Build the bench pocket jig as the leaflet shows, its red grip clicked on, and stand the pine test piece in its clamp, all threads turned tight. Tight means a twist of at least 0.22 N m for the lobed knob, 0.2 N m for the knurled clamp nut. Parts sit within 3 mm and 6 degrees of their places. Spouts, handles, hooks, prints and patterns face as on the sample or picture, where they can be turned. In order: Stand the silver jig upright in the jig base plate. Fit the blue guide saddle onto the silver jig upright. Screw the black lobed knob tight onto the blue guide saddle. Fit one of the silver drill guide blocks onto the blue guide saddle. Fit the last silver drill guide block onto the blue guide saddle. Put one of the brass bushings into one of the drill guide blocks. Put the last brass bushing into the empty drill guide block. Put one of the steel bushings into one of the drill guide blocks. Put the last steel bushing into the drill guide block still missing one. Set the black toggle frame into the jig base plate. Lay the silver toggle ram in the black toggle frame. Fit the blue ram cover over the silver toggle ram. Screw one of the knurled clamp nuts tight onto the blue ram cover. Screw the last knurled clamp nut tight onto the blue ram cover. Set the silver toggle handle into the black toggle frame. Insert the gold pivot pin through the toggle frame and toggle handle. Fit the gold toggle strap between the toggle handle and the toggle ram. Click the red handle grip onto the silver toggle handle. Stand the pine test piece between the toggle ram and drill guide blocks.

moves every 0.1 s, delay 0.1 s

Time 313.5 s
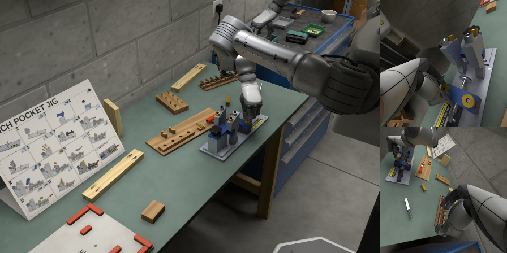C536 R578685668500600500407500464052t513517634i525585636m507585635r489544571e676611643 L553719566501600500485500599009t516467634i516431635m507452567r488453560e528618528

L502499500500547501500t501483494
L502499500499534501500t500483495
L502499499500519501500t500483495
Lt500483495
Lt500483495
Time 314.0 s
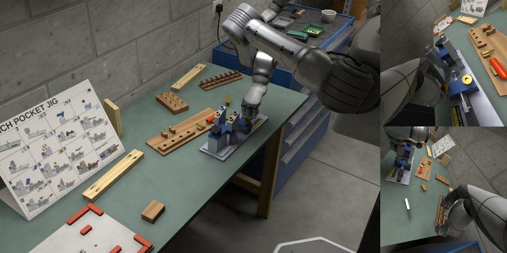C536 R578685668500600500407500464052t513517634i525585636m507585635r489544571e676611643 L553719566500600500546500589009t516467634i516432635m507452567r488453560e538611535

L502499499500500500500t500483495
Lt500487496i502515495
L502499499500497500500t500496499i501505499
L502499499501493500500t500501500i500499500
L501499499501484499500
L501499499500474499500t500501500
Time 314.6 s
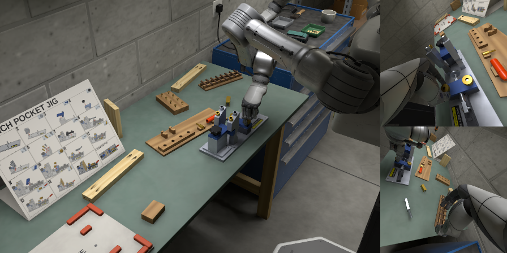C536 R578685668500600500407500464052t513517634i525585636m507585635r489544571e676611643 L553719566499600500542501591011t516468634i516430635m507452567r488453560e538612535

L500500499500460500500t500501500i500501500
L500500499501448500500t500503500i500499500
L499500498501443500500i500499499
L499499498501442499500e467514472
L500499498501441499500
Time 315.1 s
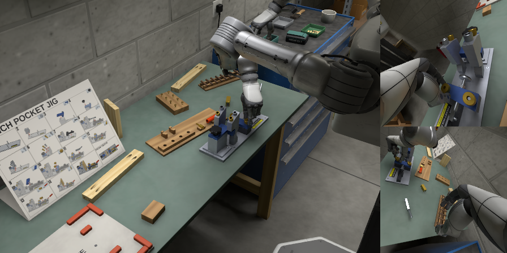C536 R578685668500600500407500464052t513517634i525585636m507585635r489544571e676611643 L553719566499600500469500595015t515471634i516427635m507452567r488453560e527620527

L500499498501441499500m500500501
L500499498501441499500m500501503r500501502
L500499498501441499500t500501500i500500501m500501505r500502504
L500499497501441499500i500499501m500500506r501503507e470495457
L501499498501441499500m500500504r501502507
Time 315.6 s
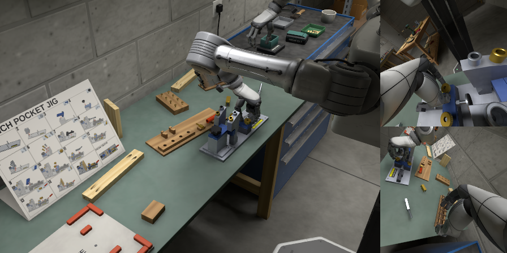C536 R578685668500600500407500464052t513517634i525585636m507585635r489544571e676612643 L553720566499600499402499519015t515471634i516427635m507453570r488454562e509622507

L501499498501441500500r500501506
L501498498502442500500m500500502
L501498498502441500500m500500502r500500502
L502498498502441499500m499500502
L503498499502441500500m499500502
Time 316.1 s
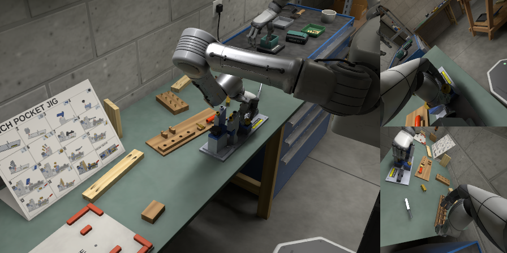C536 R578685668500600500407500464052t513517634i525585636m507585635r489544571e676612643 L553720566499600499428499430016t515472634i516426636m507453575r489456570e502611494

L502498499501441501500m500500502
L500499498501442501500m500500502e516505527
L500500496500444501500m500500502
L500500495500454502500m500500502
L501500496500466502500m500500502e507523514
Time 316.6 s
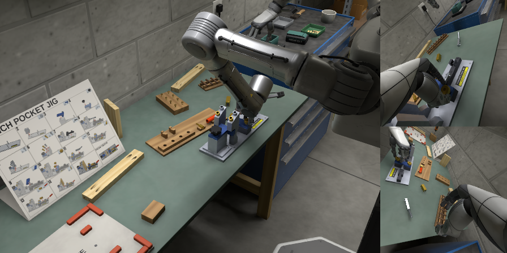C536 R578685668500600500407500464052t513517634i525585636m507585635r489544571e676612643 L553719566502600500535499407017t515473634i516426636m507453578r489456571e509608505

L501499498500481502500e501518505
L501499498
hold
hold
hold
